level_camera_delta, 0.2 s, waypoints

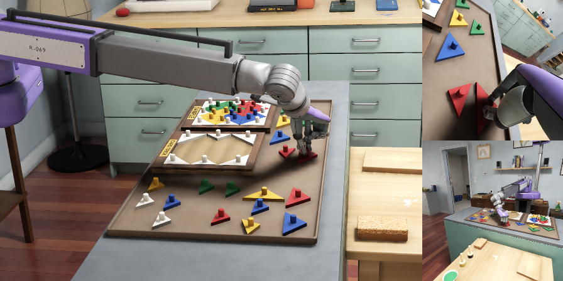R 188 660 1574, 0 100 0, 64 0 77, 0, tips 15 39 122, 16 62 122, 6 36 86, -8 31 76, -18 32 67. Base. Camera 688, -2 37 93, 100 6 0

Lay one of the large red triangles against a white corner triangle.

R500500500500500500500t501508497i501493498m500498496r500499496l501499496 B500500500
